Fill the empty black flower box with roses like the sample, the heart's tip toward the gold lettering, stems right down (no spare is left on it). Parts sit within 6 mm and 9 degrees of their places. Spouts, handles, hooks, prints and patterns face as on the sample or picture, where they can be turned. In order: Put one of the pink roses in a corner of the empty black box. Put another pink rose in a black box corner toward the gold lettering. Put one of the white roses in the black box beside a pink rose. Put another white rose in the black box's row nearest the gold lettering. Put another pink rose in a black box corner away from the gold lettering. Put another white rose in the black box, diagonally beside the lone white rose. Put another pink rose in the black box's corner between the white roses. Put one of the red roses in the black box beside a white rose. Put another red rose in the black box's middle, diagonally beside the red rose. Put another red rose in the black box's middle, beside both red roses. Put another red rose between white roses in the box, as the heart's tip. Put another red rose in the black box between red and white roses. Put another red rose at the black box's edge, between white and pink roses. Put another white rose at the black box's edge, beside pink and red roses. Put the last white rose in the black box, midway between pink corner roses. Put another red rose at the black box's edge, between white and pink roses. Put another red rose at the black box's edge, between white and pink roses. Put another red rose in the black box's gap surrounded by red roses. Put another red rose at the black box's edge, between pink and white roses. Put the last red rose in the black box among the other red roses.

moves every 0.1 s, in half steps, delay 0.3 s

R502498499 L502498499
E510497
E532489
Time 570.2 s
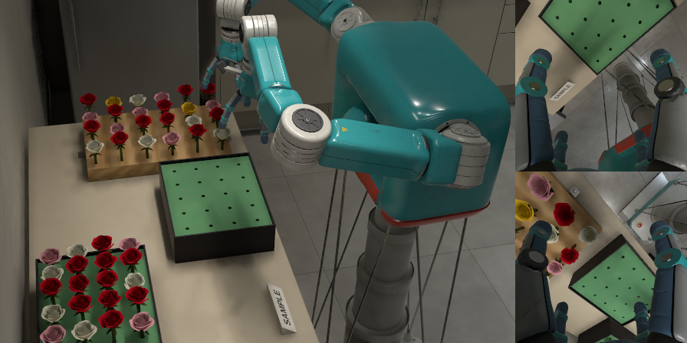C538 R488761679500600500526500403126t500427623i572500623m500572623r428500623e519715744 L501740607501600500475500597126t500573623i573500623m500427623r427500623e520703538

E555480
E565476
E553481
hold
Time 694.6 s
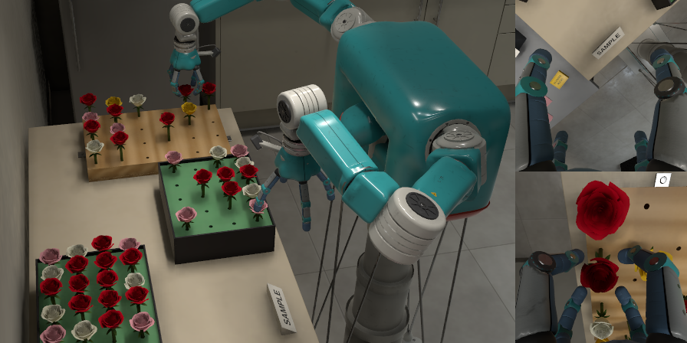C538 R454797729500600500445500416054t500466623i533500623m500534623r466500623e521719746 L519739537500600500475500597126t500573623i573500623m500427623r427500623e558703478

R502496500
Rt500504500i495500500m500496500r505500500
R502506500t500505500m500495500
R502514500t500505500i495500500m500495500r506500500
R500516500t500505500i495500500m500495500r506500500
R500516502t500505500i495500500m500495500r506500500
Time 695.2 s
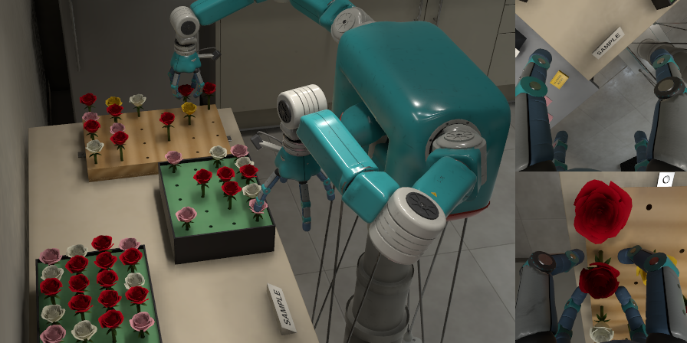C538 R454799729500600500445500416053t500467623i533500623m500533623r467500623e520719746 L519739537500600500475500597126t500573623i573500623m500427623r427500623e558703478

R502514502t500505500i495500500m500495500r506500500
R502512500t500505500i495500500m500495500r506500500
R502510500t500505500i495500500m500495500r506500500
R502508500t500505500i495500500m500495500r506500500
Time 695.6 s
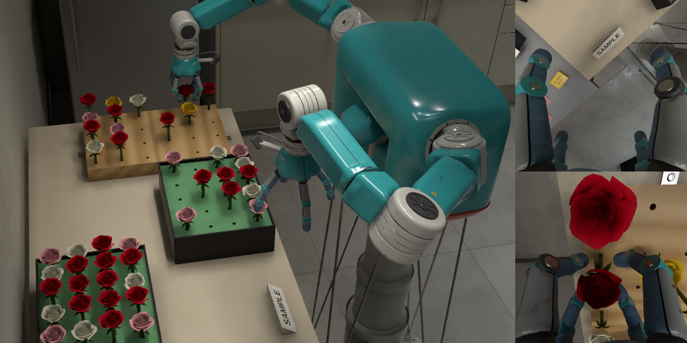C538 R454802729500600500445500416040t500474623i527500623m500527623r474500623e520721745 L519739537500600500475500597126t500573623i573500623m500427623r427500623e558703478

R500504500t500505500i494500500m500495500r506500500
R500504500t500505500i494500500m500495500r506500500
R502504500t500505500i494500500m500495500r506500500
R502502502t500505500i494500500m500495500r506500500
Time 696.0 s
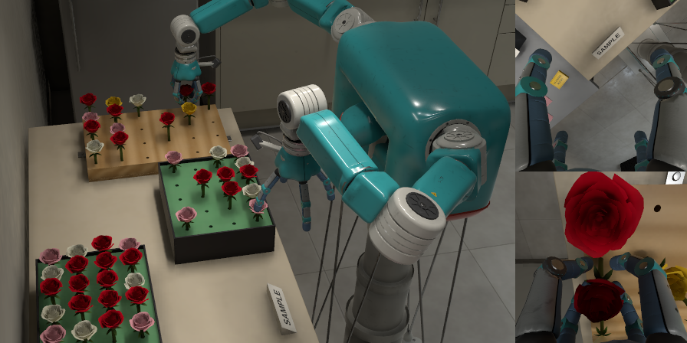C538 R454805729500600500445500416029t500480623i521500623m500522623r480500624e519723745 L519739537500600500475500597126t500573623i573500623m500427623r427500623e558703478

R502502500t500505500i494500500m500495500r506500500
Rt500505500i494500500m500494500r506500500
R502500500t500505500i494500499m500494500r507500499
Rt500505500i494500499m500494500r507500499
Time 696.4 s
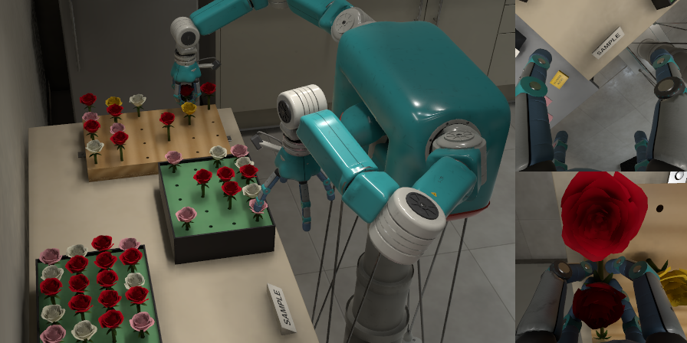C538 R454807729500600500445500416017t500486623i515500624m500516623r487500624e519724745 L519739537500600500475500597126t500573623i573500623m500427623r427500623e558703478

Rt500505500i494500499m500494499r502500499
Rt500505500i499500500m500498500
Rt500502498i495500497m500495497r507500496
Rt500506495i489500493m500488493r514500492
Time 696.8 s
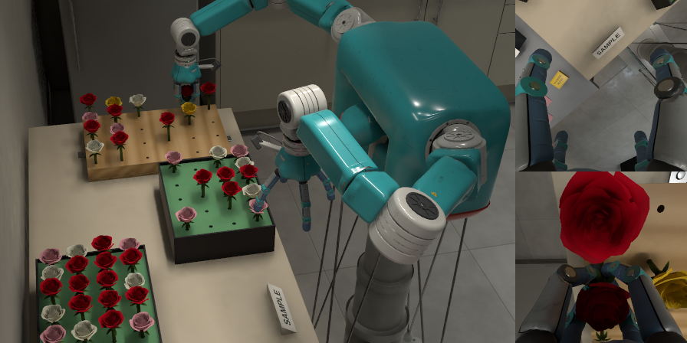C538 R454807729500600500445500416006t500491623i510500624m500511624r492500624e519724745 L519739537500600500475500597126t500573623i573500623m500427623r427500623e558703478

R500484500t500509494i485500491m500484491r517500491
R502464500m500485492
R502436500t500508496m500486492
R502414498
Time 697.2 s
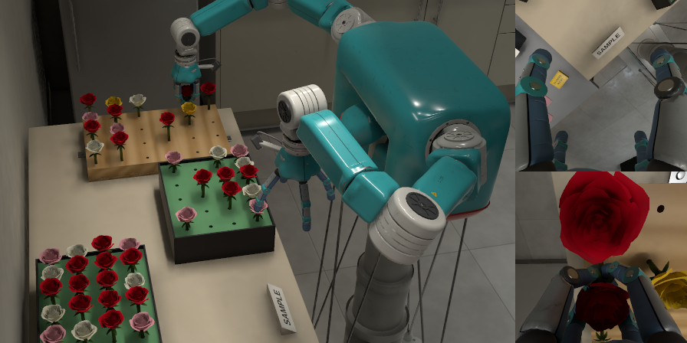C538 R454807729500600500446500416003t500493623i508500623m500509623r493500624e519724745 L519739537500600500475500597126t500573623i573500623m500427623r427500623e558703478

R507402485
R511404469
R517416448
R524432429
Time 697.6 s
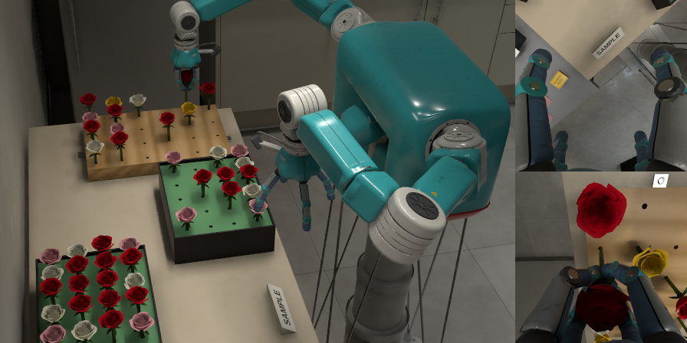C538 R455792729500600500445500416002t500494623i508500623m500509623r493500624e521718746 L519739537500600500475500597126t500573623i573500623m500427623r427500623e558703478

R526450415e495480494
R527464407
R531474403
R531480405
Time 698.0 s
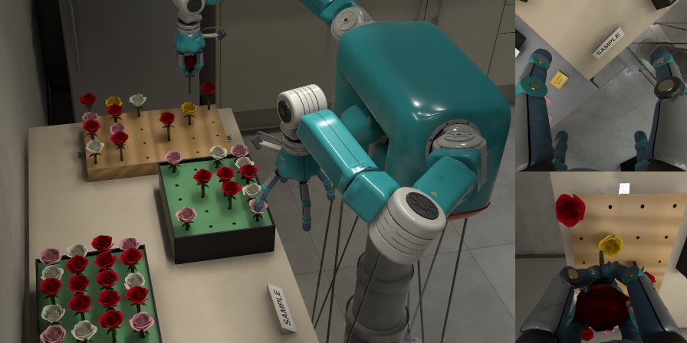C538 R458775716500600500445500416002t500494623i508500623m500509623r494500624e524711747 L519739537500600500475500597126t500573623i573500623m500427623r427500623e558703478

R529482405
R529482403
R531484401
R531486401
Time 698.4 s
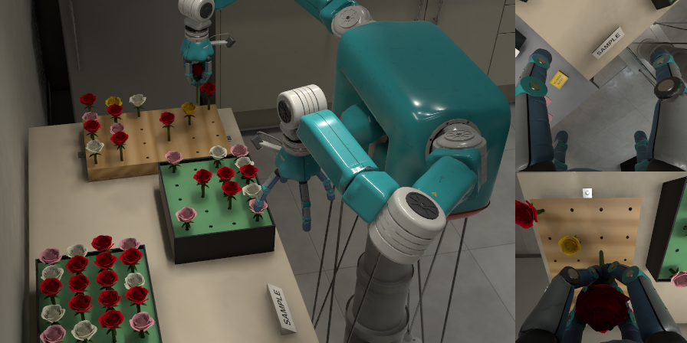C538 R465770694500600500445500416002t500494623i508500623m500509623r494500624e519710744 L519739537500600500475500597126t500573623i573500623m500427623r427500623e558703478

R531488403
R531492403e444512443
R531500403e444514435
R531508403e445520429
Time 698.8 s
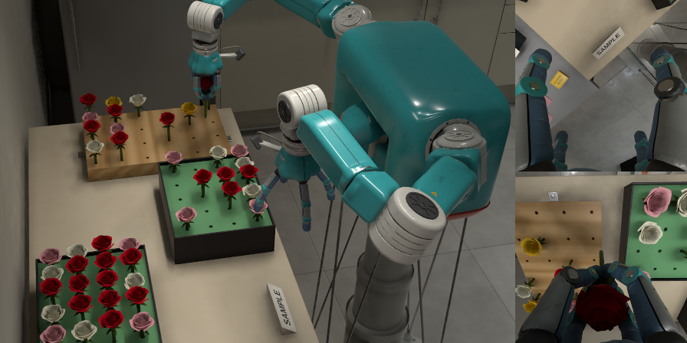C538 R471767672500600500445500416002t500494623i508500623m500509623r494500624e509714737 L519739537500600500475500597126t500573623i573500623m500427623r427500623e558703478

R529524407e449524428
R526538417e460532433
R518550440
R513556463
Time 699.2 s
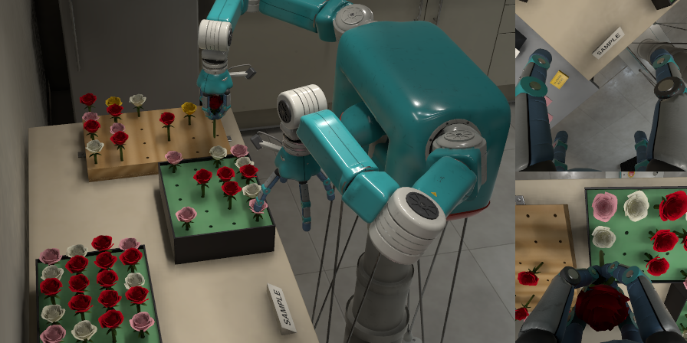C538 R478769651500600500445500416002t500494623i508500623m500509623r494500624e497717723 L519740537500600500475500597126t500573623i573500623m500427623r427500623e558703478

R508546483
R504530496
hold
hold
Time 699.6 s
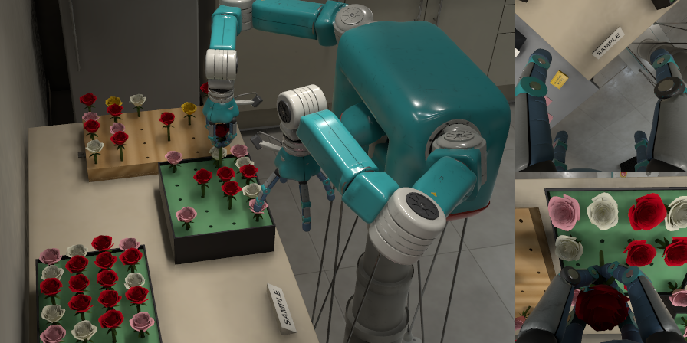C538 R481780639500600500445500416002t500494623i508500623m500509623r494500624e490725711 L519739537500600500475500597126t500573623i573500623m500427623r427500623e558703478

R502498500
R502498500
hold
hold
R502508502
